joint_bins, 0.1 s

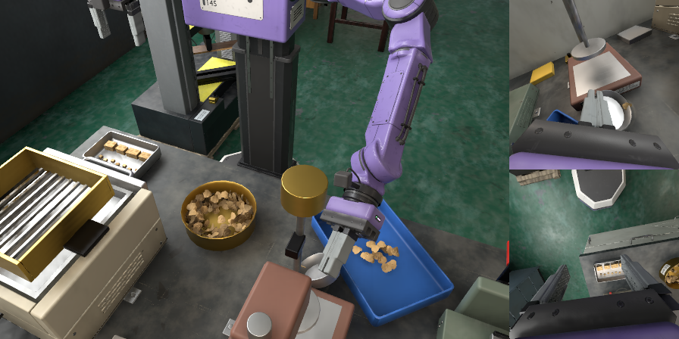R joints 141 39 59 111 97 99 -151, 429 -133 246, 0 0 -100, 0 100 0, 94. L joints 104 57 39 68 73 -10 14, 720 487 67, 90 -10 -43, -31 -84 -44, 2. Torso joints 738. Camera 1101 539 668, -64 -32 -70, -42 91 -3

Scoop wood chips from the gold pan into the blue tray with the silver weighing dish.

128 128 128 128 128 128 128 255 99 143 177 138 113 149 114 9 128
